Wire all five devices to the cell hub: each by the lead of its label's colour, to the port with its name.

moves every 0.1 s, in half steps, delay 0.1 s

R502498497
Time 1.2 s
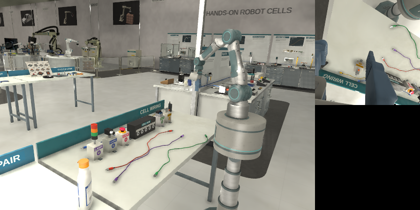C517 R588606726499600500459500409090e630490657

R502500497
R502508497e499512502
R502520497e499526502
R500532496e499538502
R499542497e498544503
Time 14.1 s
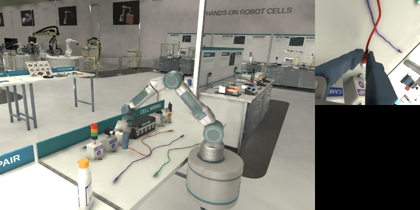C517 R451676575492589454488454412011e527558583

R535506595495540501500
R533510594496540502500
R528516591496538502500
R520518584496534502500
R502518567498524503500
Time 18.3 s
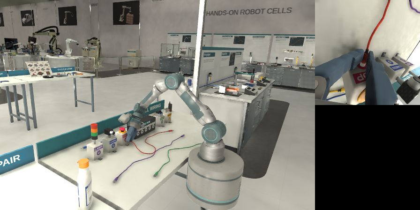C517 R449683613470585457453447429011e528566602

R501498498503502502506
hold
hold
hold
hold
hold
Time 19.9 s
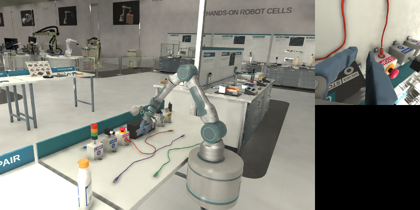C517 R473673633456587480421451462027e551549599

R581502578503558495500
R581502578501558494500
R583504579501558494500
R583504579502558492500
R583504579501558491500
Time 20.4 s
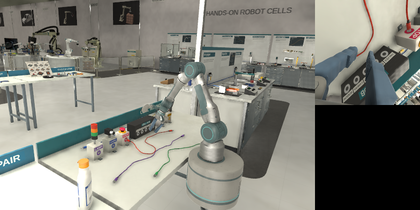C517 R494674653455589503411455506027e561546600

R584502578500558493500
R584502578500558493500
R586502579500560493500
R586502579500560493500
R586504579499558495500
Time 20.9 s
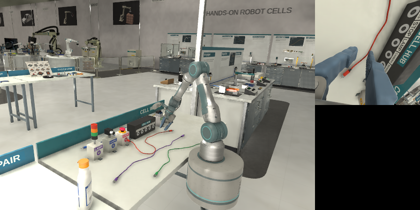C517 R518675676468592523426461555027e567545604

R585504576499558495500
R582504574497556494500
R572506566498552496500
R562514556498544496500
R543522537499530497500
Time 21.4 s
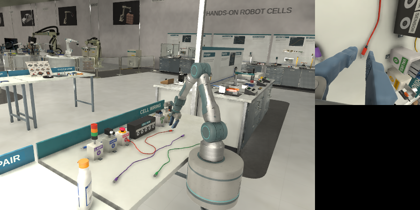C517 R536678693482594530457465583027e571548611

R524526519499516497500
R509518505501506498500
R503506499
hold
hold
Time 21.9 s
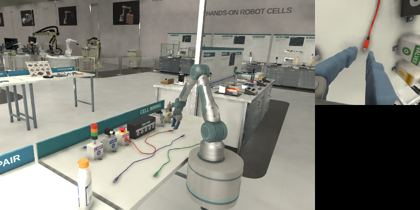C517 R538681694485594531460465585027e571551614

R485506498501502498493
R470516499
R465528500501502498500
R474530501
R484528500
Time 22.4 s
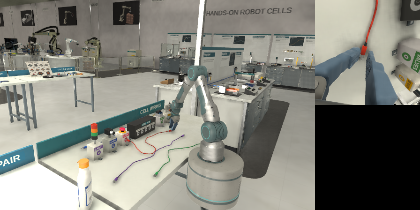C517 R532687695486594532461465585020e566554618

R495524497500502500493
R500516496
R503510495
R503508495
R503508495
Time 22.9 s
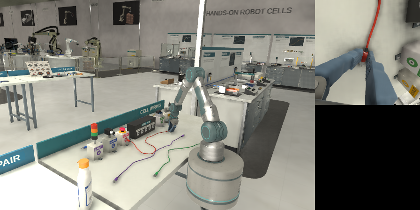C517 R531692695486594532462466586013e564556620

hold
hold
hold
R500502496500498500493
R500502496500498500493
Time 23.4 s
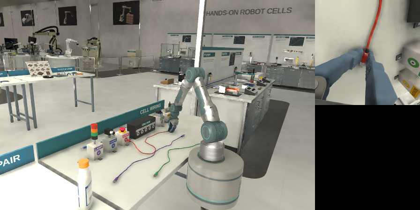C517 R531692695486594532461465585013e564556620

R500502496500500500493
R500502496501500498494
R500502496501500498494
R500502496498500499494
hold
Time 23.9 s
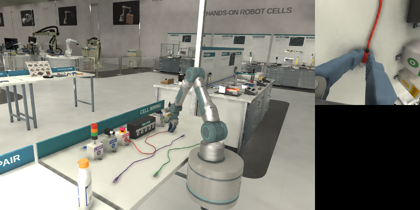C517 R531692695486594532462465586011e564556620

hold
hold
R500492496
R500480496500498500500
R499460495500490500500
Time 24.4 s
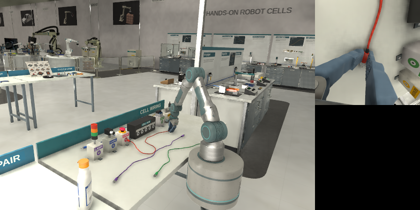C517 R531690694486594532461466585011e564556619

R494448490500480500500
R483450481500466500500
R473460470498456499500
R465470461497448498500
R459474455497444498500
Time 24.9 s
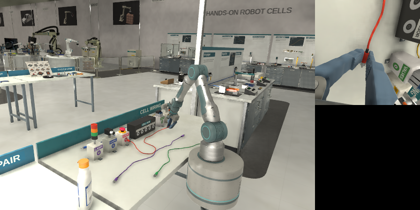C517 R525680688478595524433467567011e567550613

R457480451498442499500
R455486450498442499500
R455490450498442499500
R455492450497442498500
R458494449497442498500
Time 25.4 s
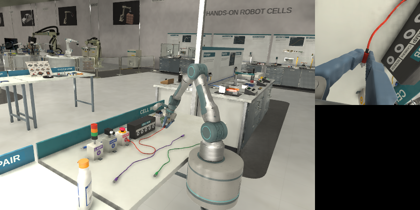C517 R514677677472595511410470530011e565549610

R459496448499442497500
R458496449501444498500
R456498448499444497500
R458500449499442497500
R458502449498442499500
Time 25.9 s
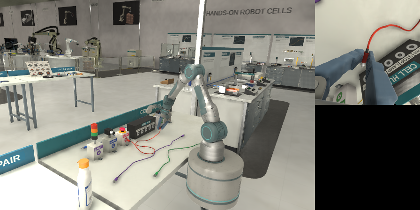C517 R502678663473596495407473476011e559550609

R460504451500444500500
R460506451501444498500
R460510451501442498500
R460512453501444498500
R462514461501448498500
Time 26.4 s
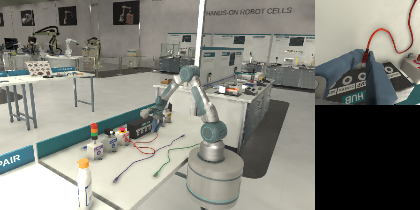C517 R491681651480597485430475434011e551554608

R463514471501454498500
R464514486500466500500
R468510500500480500500
R481504505499490502500
R495500501
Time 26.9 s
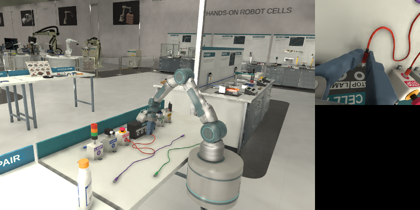C517 R484684650485597480446475420011e544559610

R501498498502500501500
hold
hold
hold
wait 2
R490494506
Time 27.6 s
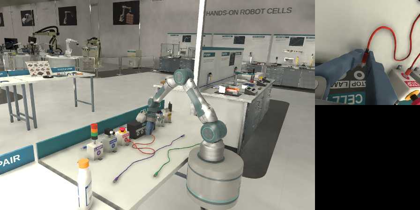C517 R484684650485597481446476419011e544559610

R478492513
R475494515
R479498511
R486498508
R490496506
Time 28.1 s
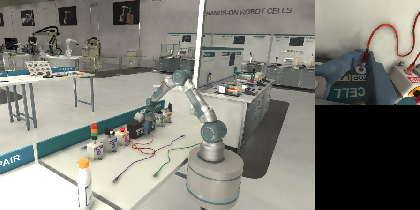C517 R479683653485597481446476419011e541562612

R494498503
R492498502
R491498504
R489496507
R488494509
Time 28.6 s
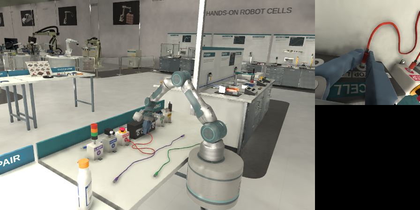C517 R477683654485597481446476419011e540563613

R488496509
R489496507
R492496505502502504500
hold
hold
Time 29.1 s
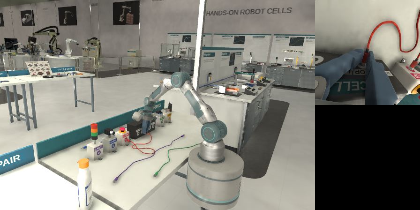C517 R476683655485597480446475420011e539564614

R497496501502500501510
R499496497501500503506
R500496496
hold
hold
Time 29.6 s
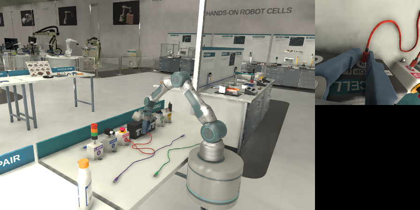C517 R475683655484597480446475420017e540564613

hold
hold
R501498498
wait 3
R508478498
R515460495
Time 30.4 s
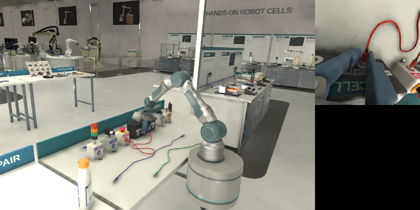C517 R476682655484597480446475420017e540563613

R516446472500492500500
R513448443500482500510
R498462413500470500500
R486480394498464499500
R477496386497462498500
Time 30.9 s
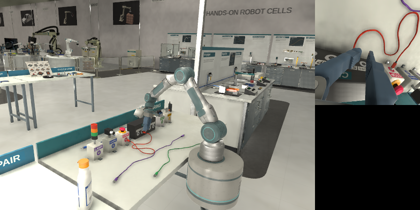C517 R477672640487597478462475411028e543555603

R475500385496462500500
R475500385496462500500
R475500385496462500500
R474500387497460501500
R476500388497460501500
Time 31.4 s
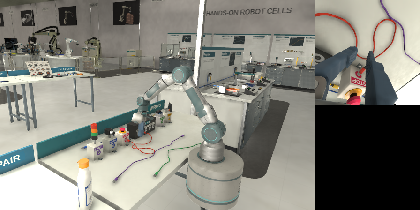C517 R470673611497596473494473404027e538553591

R476500388496462500500
R476500388496462500500
R476502388496462500500
R476500388496462500500
R476500388497462498500
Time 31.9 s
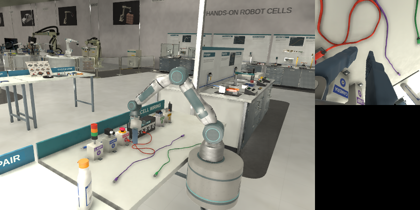C517 R464674582507596472527471408027e531554579

R475500390498462499500
R476502391498462499500
R476500391496462500500
R476502391497462498500
R475500392497462498500
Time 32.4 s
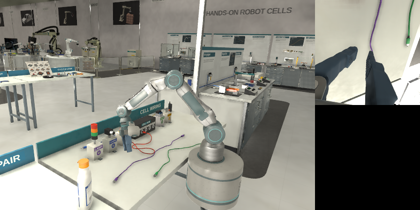C517 R457675553518595475556469423027e523559565

R475500392497462498500
R477500393497462498500
R477500393498462499500
R475502392498462499500
R475502392498462499500
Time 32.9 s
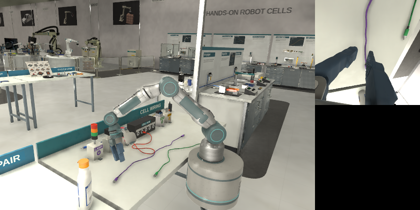C517 R450675525528594482578467447027e514568550

R478504396497464498500
R481506407497468498500
R483510423498472499500
R488520449500482500500
R496524472499490502500
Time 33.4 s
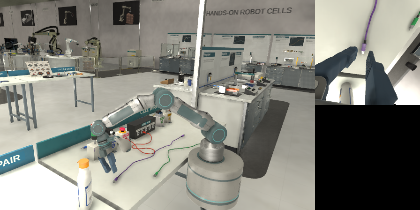C517 R445680503533594490589465470027e507581536

R501518491
hold
hold
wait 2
R503496502
R504496505
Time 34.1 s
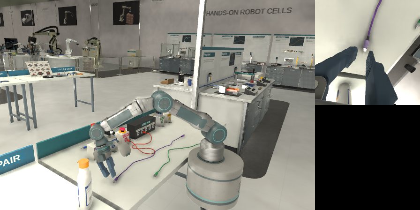C517 R444681502533594490589465471027e507583535

hold
hold
hold
R513506513498498499493
R526516522
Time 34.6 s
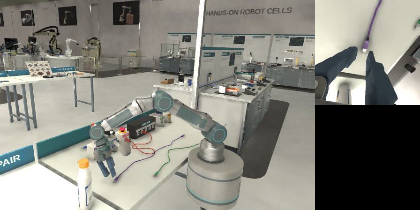C517 R445682503533594489589465471027e507582536

R529526526500498500500
R523530520500498500500
R513530513
R508524507500500500493
R502516504
